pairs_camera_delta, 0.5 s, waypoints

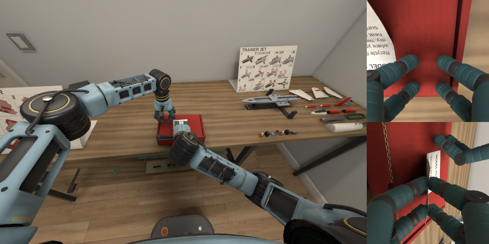R -9 32 551, -4 -19 98, -3 -98 -19, 0, tips 18 -5 131, 19 6 131, -19 5 131, -19 -6 130. L -91 -16 635, 0 66 76, -100 1 -1, 19, tips 18 18 131, 19 -18 131, -19 -18 131, -19 18 131. Base. Head -4 48. Camera 1366, 0 -67 -74

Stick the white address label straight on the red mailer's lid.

R: position x=-1 y=-24 z=+3 rotation rx=-10.0 ry=+0.2 rz=-0.4 thumb thumb_x=+0 thumb_y=+14 thumb_z=-7 index index_x=+0 index_y=-19 index_z=-10 middle middle_x=+0 middle_y=-20 middle_z=-11 ring ring_x=+0 ring_y=+17 ring_z=-9 | L: position x=+0 y=+5 z=+6 rotation rx=-1.0 ry=+0.2 rz=+0.0 grip=+1 thumb thumb_x=+1 thumb_y=+0 thumb_z=+0 index index_x=+0 index_y=+0 index_z=+0 middle middle_x=+0 middle_y=-4 middle_z=+1 ring ring_x=+0 ring_y=+4 ring_z=+2 | base forward=+0 left=+0 turn_left=+0.0
